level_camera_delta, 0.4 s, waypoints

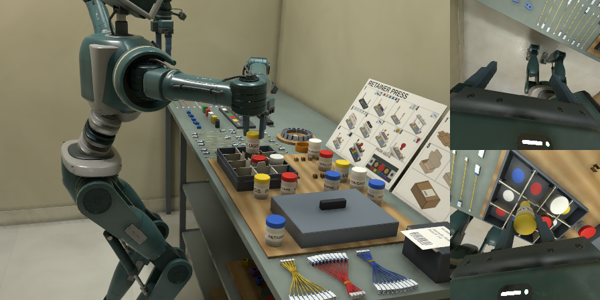R 108 433 1367, 0 100 0, 87 0 -50, 43. L -227 242 1751, 0 100 0, 41 0 -91, 110. Base. Camera 566, 1 34 94, 100 -4 0

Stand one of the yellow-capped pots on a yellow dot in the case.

R500550500500500500496 L500500500 B500500500
